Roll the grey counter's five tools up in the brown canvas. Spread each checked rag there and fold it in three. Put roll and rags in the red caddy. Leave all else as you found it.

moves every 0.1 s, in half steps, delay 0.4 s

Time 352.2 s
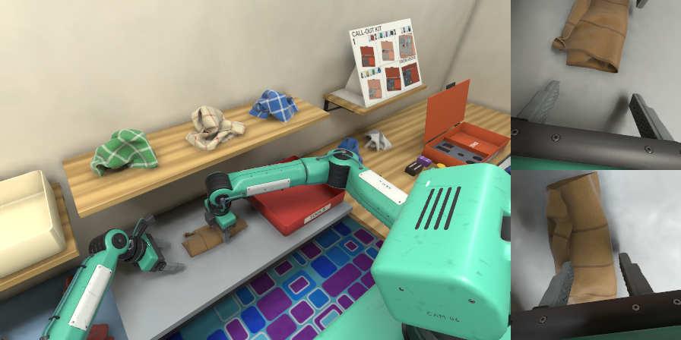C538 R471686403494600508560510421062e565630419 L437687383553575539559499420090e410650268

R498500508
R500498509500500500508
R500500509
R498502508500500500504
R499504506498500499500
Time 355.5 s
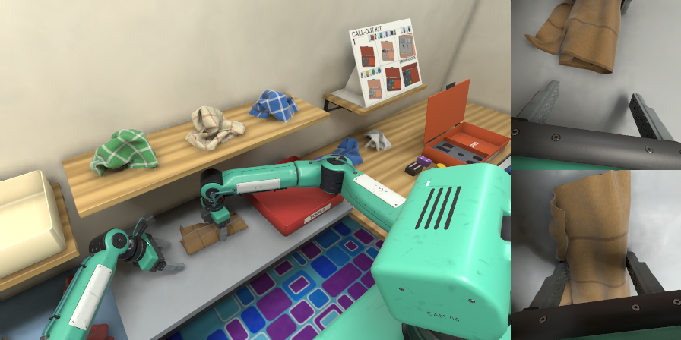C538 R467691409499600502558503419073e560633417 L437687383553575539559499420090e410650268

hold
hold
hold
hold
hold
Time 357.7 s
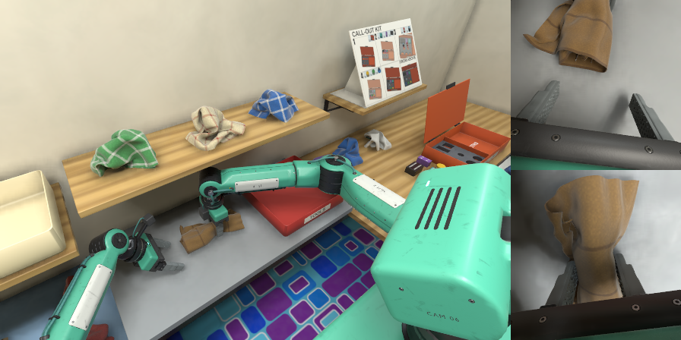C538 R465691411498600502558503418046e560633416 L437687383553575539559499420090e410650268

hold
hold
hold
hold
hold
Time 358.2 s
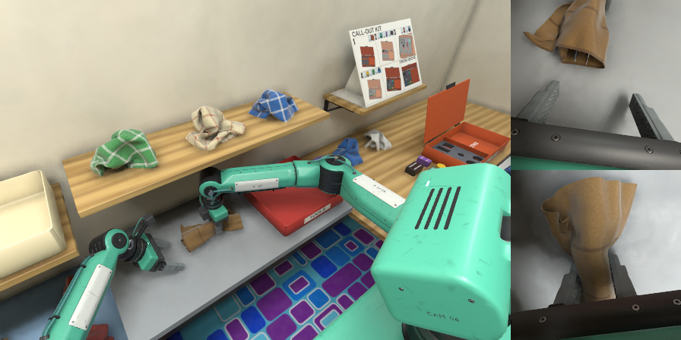C538 R465691411498600502558503418033e560633416 L437687383553575539559499420090e410650268

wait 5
R504498497
hold
R504496497
hold
R505496496
R505494496
R504494497
R505496496
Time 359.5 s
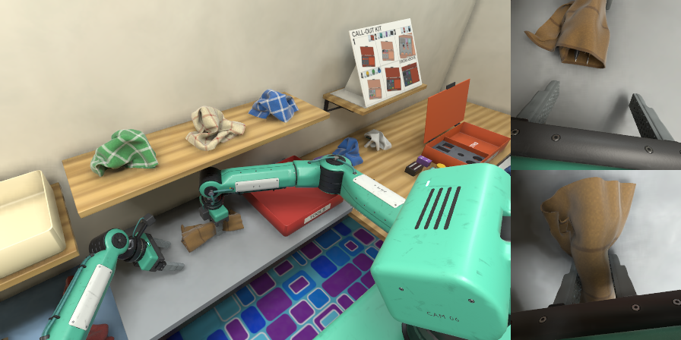C538 R466691411498600502558503418033e560633416 L437687383553575539559499420090e410650268

R505496496
R506494494
R506494492502500501500
R509494491
R510494489
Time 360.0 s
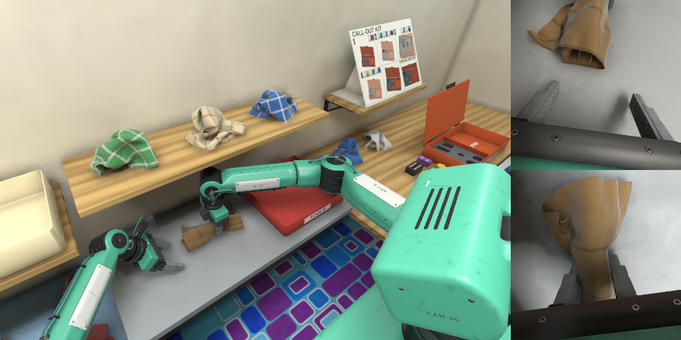C538 R466690410498600502558503418033e560633417 L437687383553575539559499420090e410650268

R508494489502500501500
R508494489
R509494491
R509494491
R508494489502500501500
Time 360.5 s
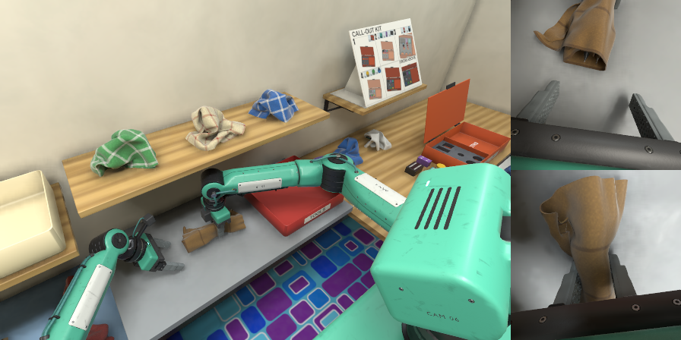C538 R468689408498600503558504418033e562632418 L437687383553575539559499420090e410650268

R508494489
R510494489502498501500
R510496489
R507496490501500503500
R506496494
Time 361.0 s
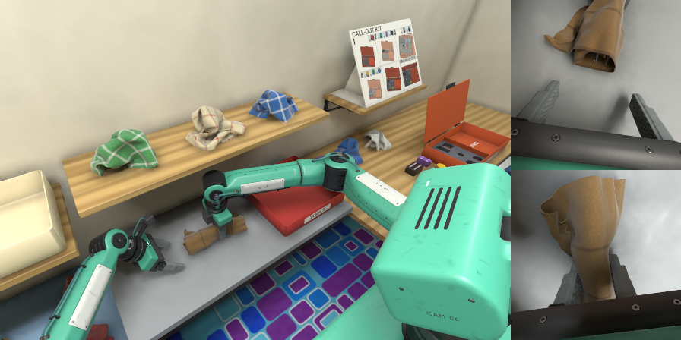C538 R469688405497600505558506418033e563632418 L437687383553575539559499420090e410650268

R505496496
R504496497500500500493
R504498497
hold
R503500499500500500493
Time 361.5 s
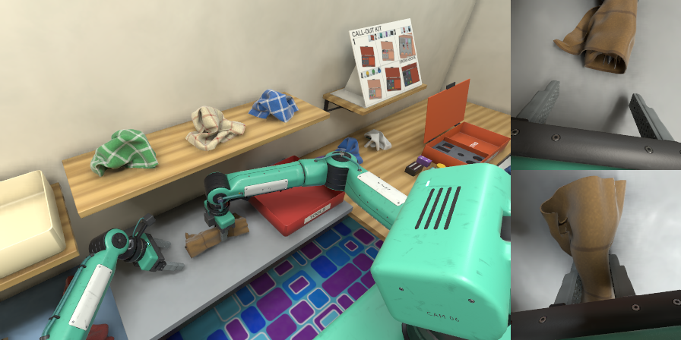C538 R471688403496600506558507419030e564631419 L437687383553575539559499420090e410650268

hold
R503500499500500500493
hold
hold
hold
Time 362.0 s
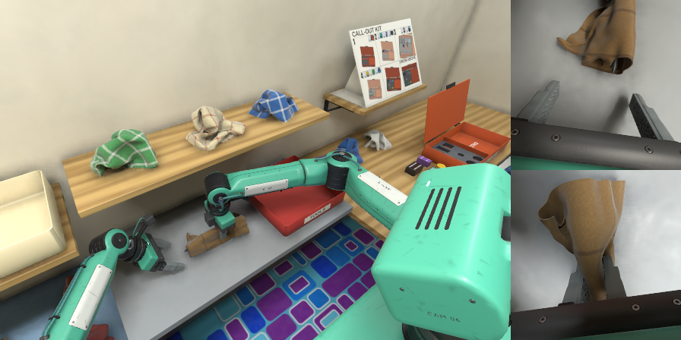C538 R471687403496600506558507419019e564631419 L437687383553575539559499420090e410650268

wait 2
R503498499
R505496498504500502500
R505494498
R505490496505500503500
R505488496507502504500
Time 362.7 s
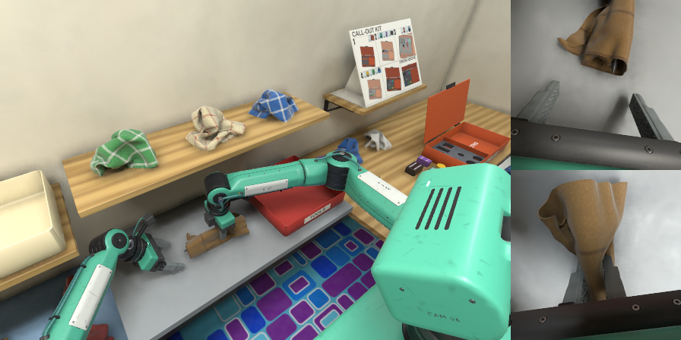C538 R471687403496600506558507419019e564631419 L437687383553575539559499420090e410650268

R507488495504502505500
R507488495504500505500
R506488494
R506488492502500501500
R507488490502500501500
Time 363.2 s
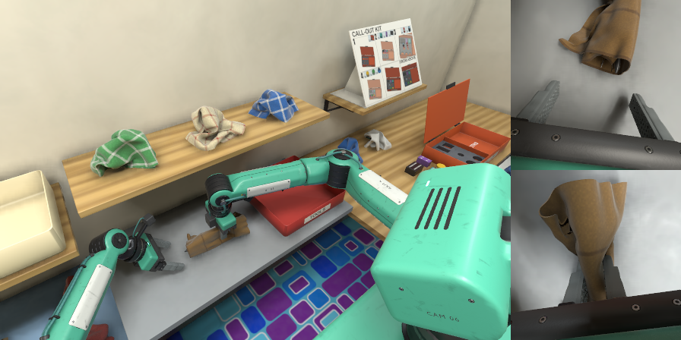C538 R472686402494599511557512419019e565630419 L437687383553575539559499420090e410650268

R508488493504500502500
R508488493
R508490493
R506492492502500501500
R506492494
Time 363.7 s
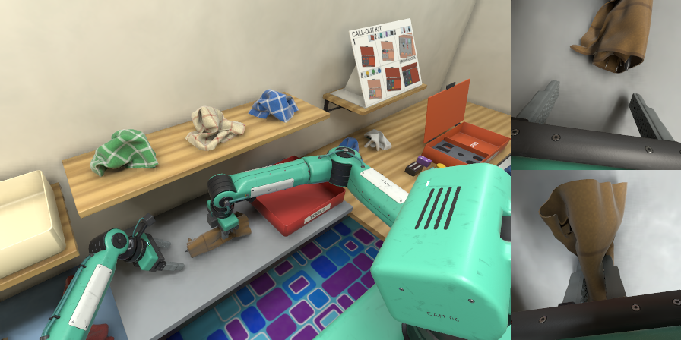C538 R473683400492599514557516419019e566628420 L437687383553575539559499420090e410650268

hold
hold
hold
hold
hold
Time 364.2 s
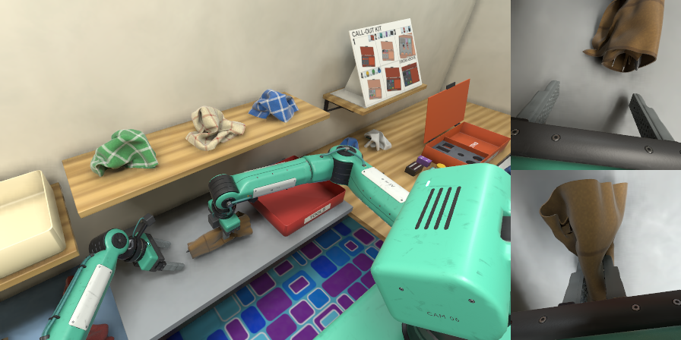C538 R474681398491598515557517420019e567627420 L437687383553575539559499420090e410650268

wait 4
R503496499499500502500
R504494497
R504494497500500504500
R504492497499500506500
R505490496496500507500
R505488496496500507500
R505486496496498507500
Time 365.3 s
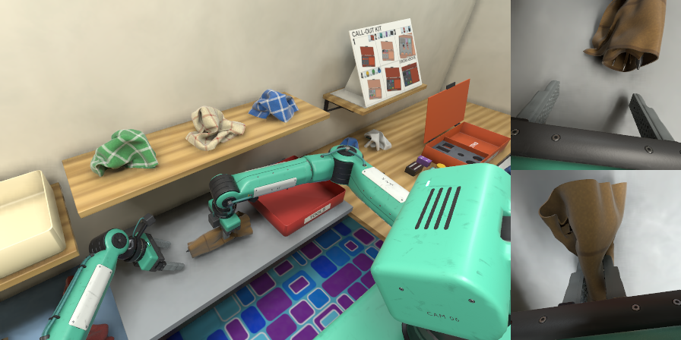C538 R474681398490598514557517419019e567627420 L437687383553575539559499420090e410650268

R505486496496498507500
R505488496495500509500e515498506
R503488495495500509500
R503488495498500508500
R504492497
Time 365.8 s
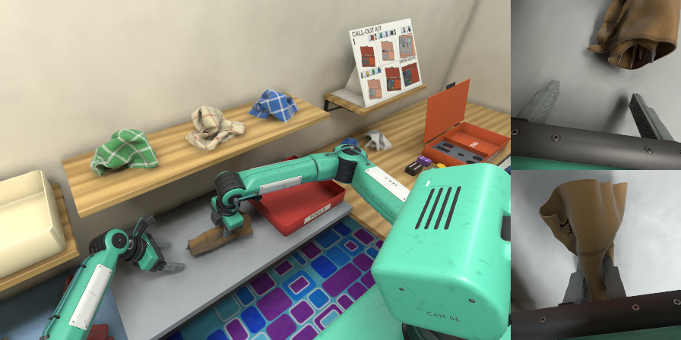C538 R475678397484598512556519419019e570627422 L437687383553575539559499420090e410650268

R503492499498500504500
R503494499
hold
hold
hold
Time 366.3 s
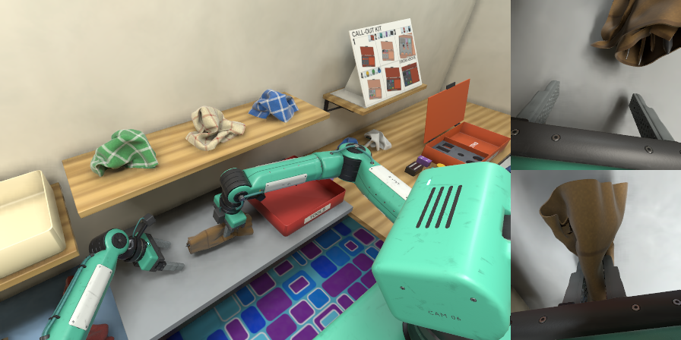C538 R475676397478597509555520419019e574627423 L437687383553575539559499420090e410650268

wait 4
R503496499
R504494500
R507492499
R507490499
R509486500
R512482502
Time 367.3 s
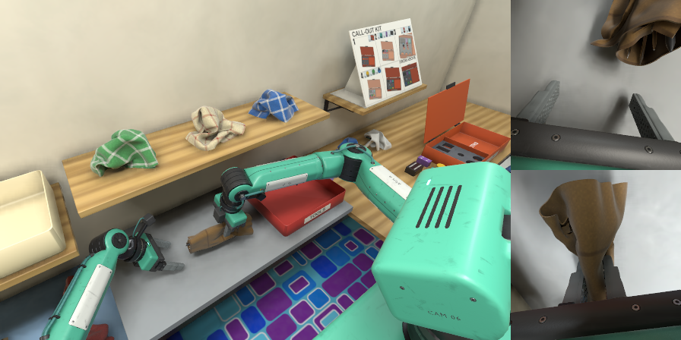C538 R475676397478597509555520419019e574627423 L437687383553575539559499420090e410650268

R516478504
R517474507
R519474508
R523476508501500498500
R528478510
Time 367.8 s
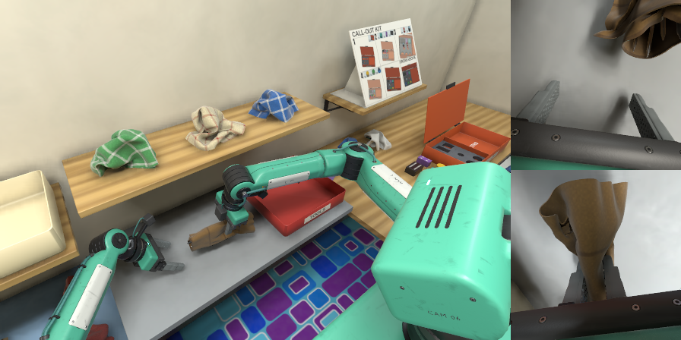C538 R477673397478597509555520419019e577625424 L437687383553575539559499420090e410650268

R533482515498500499500
R539486521
R543490525498500499500
R547494527
R547496527498500499500
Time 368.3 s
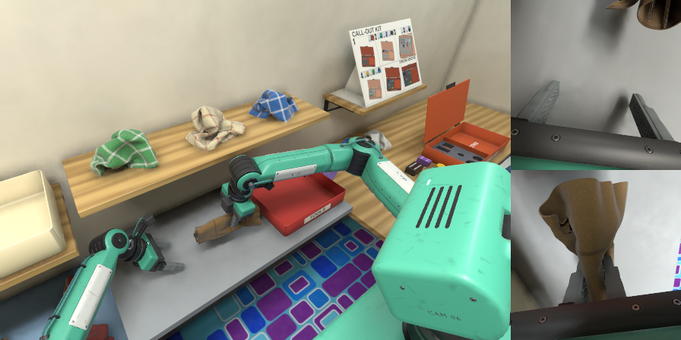C538 R483667400478597509555520419019e583622426 L437687383553575539559499420090e410650268

R549496528499500497500
R552498530499500497500
R552498530
R552498530498500499500
R550498529498498499500
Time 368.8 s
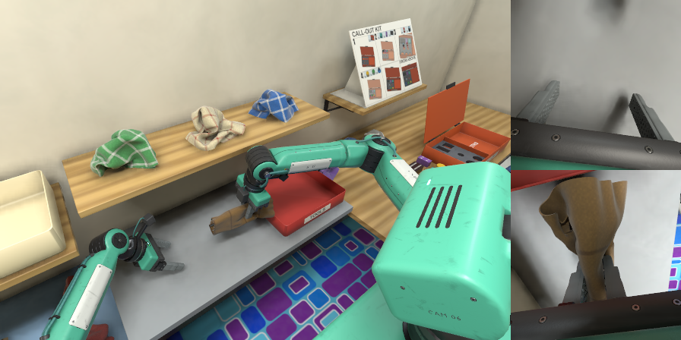C538 R493665406479597507555518419019e593623428 L437687383553575539559499420090e410650268

R550498529498498499500
R550496529499500497500
R550496529499500497500
R549496528498500499500
R545498526498500499500
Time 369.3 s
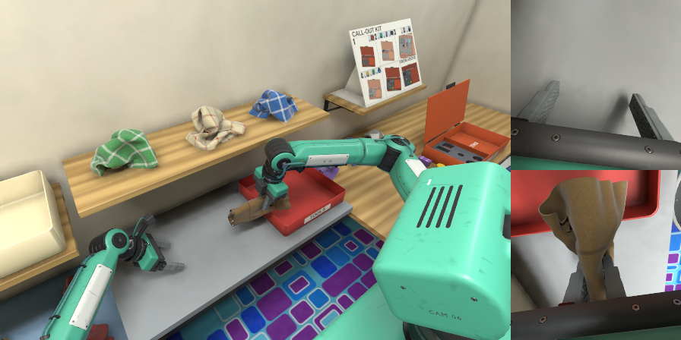C538 R507665415480598506556516419019e608624429 L437687383553575539559499420090e410650268

R528498515
hold
R501496498
hold
hold
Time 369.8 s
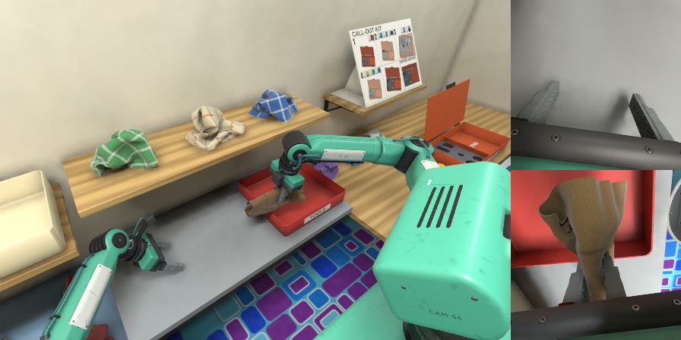C538 R520665423482598505556514419019e621624428 L437687383553575539559499420090e410650268

hold
R522498514
R542500527498498499500e540498494
R552500530
R550498529498500499500
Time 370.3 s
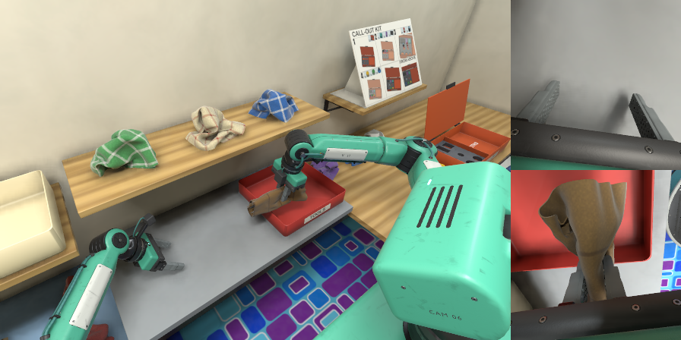C538 R521665424482598505557514419019e622624428 L437687383553575539559499420090e410650268

R547498527498500499500
R545500526499498497500
R542502522497498496500
R540506519
R534512513497500496500
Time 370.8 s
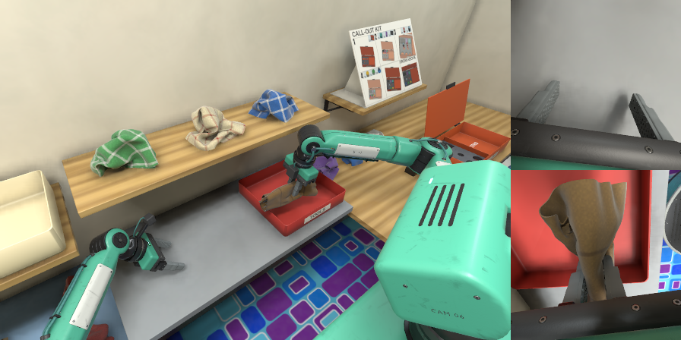C538 R533665432483598503557512419019e635624425 L437687383553576539559499420090e410650268

R526516507497500496500
R519520503496500495500
R516522499496500495500
R514524499497500494500
R513524498497498494500
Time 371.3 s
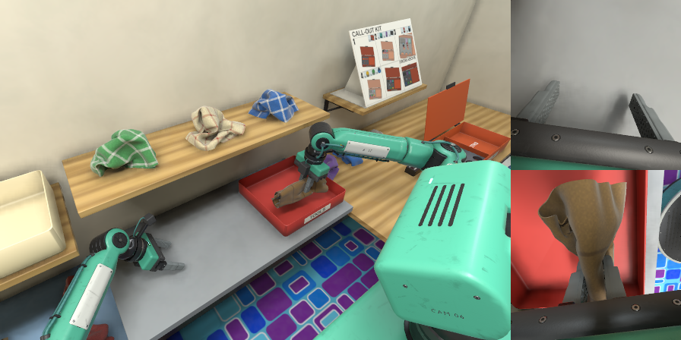C538 R543668437486599500558509419019e642626423 L437687383553576539559499420090e410650268

R511520497497498496500
R509516496496500498500
R508512497
R505508498499500497500
hold
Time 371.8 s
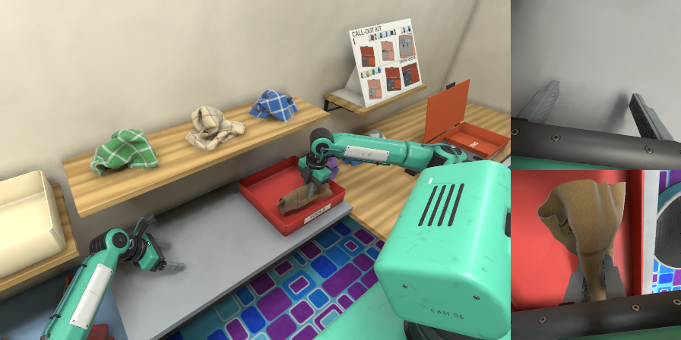C538 R547674437491600497559503420019e643627422 L437687383553576539559499420090e410650268

R501500498
hold
hold
hold
hold
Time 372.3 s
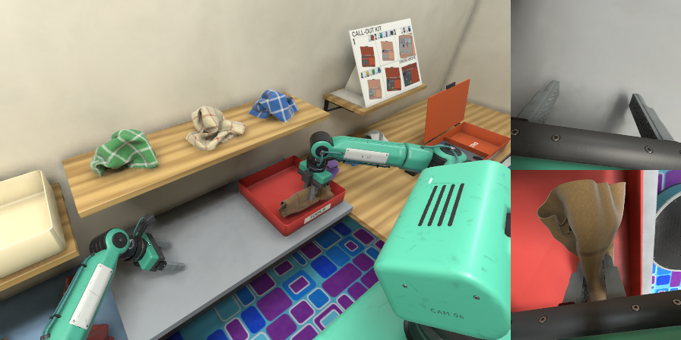C538 R548677437493600495559501419019e643629422 L437687383553576539559499420090e410650268

hold
hold
hold
hold
R499496497
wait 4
R500498500499502502500
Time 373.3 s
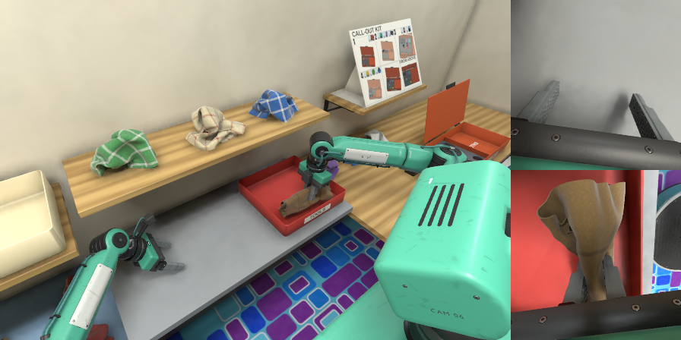C538 R548677437493600496559501419019e643629422 L437687383553576539559499420090e410650268

R497496501501504503500
R495494504504506502500
R492492507507510504500
R487492511508516506500
R485490515509520509500
R484488517511522510500
R484488517511522508500e496492503
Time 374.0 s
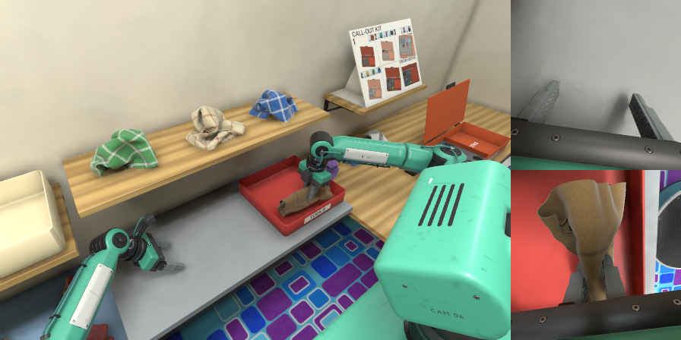C538 R547677438491600497557502418019e643629422 L437687383553576539559499420090e410650268

R485488515510522507500
R486488513507524508500
R488488510505526507500
R492492507503528506500
R495492504502526505500
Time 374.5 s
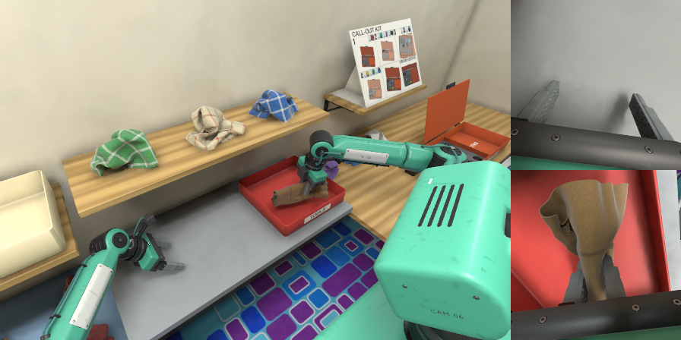C538 R543675442485598508540513409019e643628422 L438687383553576539559499420090e410650268

R496494503500526504500
R495494502499528506500
R495494502497528505500
R497494501497528505500
R497494501498528504500
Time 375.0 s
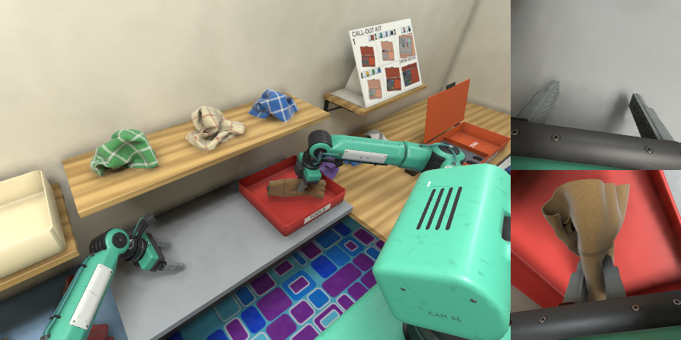C538 R540673445482597517513519403019e641627423 L437687383553576539559499420090e410651268

R497496501498528504500
R496494500497528505500
R496494500499528506500
R497494501499528506500
R497494501497528505500
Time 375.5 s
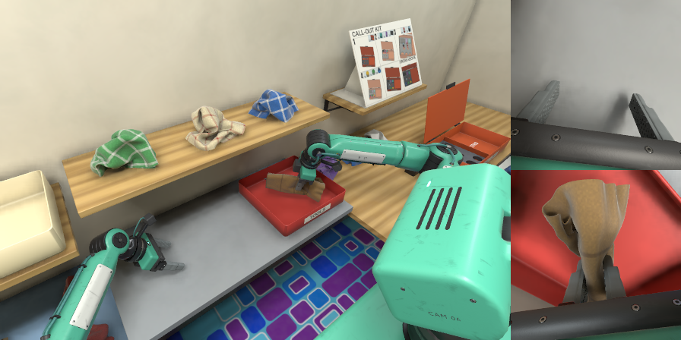C538 R538672446483597519488517402019e640628423 L437687383553576539559499420090e410651268

R497494501497526505500
R498496499497526505500e492496503
R498496499497528505500
R498496499497528505500
R499498497496526507500
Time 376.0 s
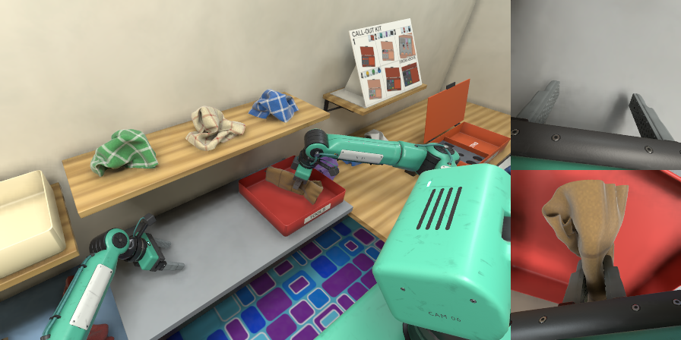C538 R537671447483596521459513410019e638628424 L437687383553576539559499420090e410651268

R496496498498526508500
R498496499498528508500
R499496497497526505500
R499498497497526505500
R499498497496528507500
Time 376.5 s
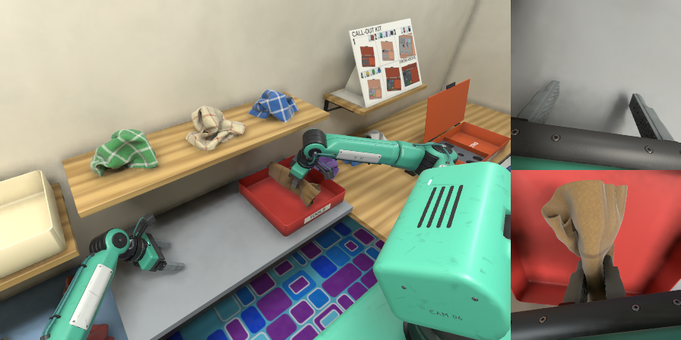C538 R536671447484596522439508422019e637628424 L437687383553576539559499420090e410650268

R499496497496528507500
R499496497496528507500
R499498497496526507500
R498498499498524508500
R501498498500514504500
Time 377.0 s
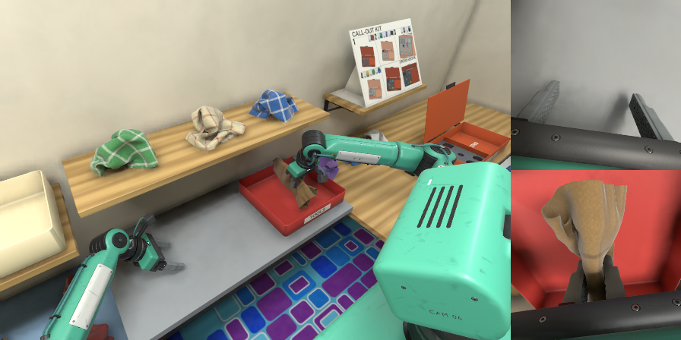C538 R536671447484596524420502440019e636629425 L437687383553576539559499420090e410650268

hold
R501496498500502500500
hold
hold
hold
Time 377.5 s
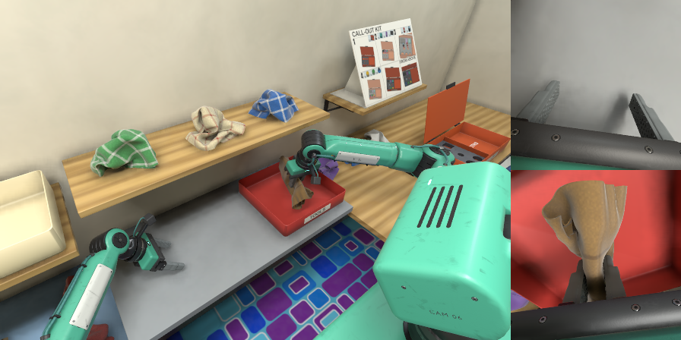C538 R535671447484596525409495459019e636630425 L437687383553576539559499420090e410650268

R500496500501510503500
R499496502499522506500e495496502
R497498501500526509500
R497498501500526509500
R496498503502526510500
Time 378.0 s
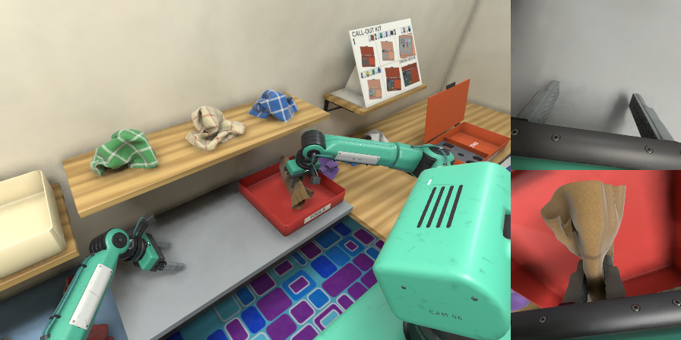C538 R535671447484596525408495461019e636630425 L437687383553576539559499420090e410650268

R494498503501526512500
R495498502501526512500
R496498503503526511500
R495498504503526511500
R494498503502526510500
